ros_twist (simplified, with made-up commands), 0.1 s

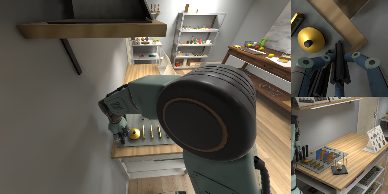R 348 326 116, 0 1 -100, -25 97 1, 23, tips 0 -19 147, 17 10 147, -17 10 147. Base. Head -5 41. Camera 57 204 657, 75 -6 -66, -8 -100 0

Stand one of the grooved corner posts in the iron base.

twist: {linear: {x: -0.001, y: -0.001, z: -0.014}, angular: {x: 0.00, y: 0.00, z: 0.00}}
gripper: {position: 0.006}
thumb: {thumb_x: 0.000, thumb_y: -0.048, thumb_z: 0.001}
index: {index_x: 0.010, index_y: 0.002, index_z: 0.001}
middle: {middle_x: -0.030, middle_y: 0.014, middle_z: 0.002}
cmd_vel: {linear: {x: 0.000, y: 0.000}, angular: {z: 0.00}}
head: {pan: 0.00, tilt: 0.00}
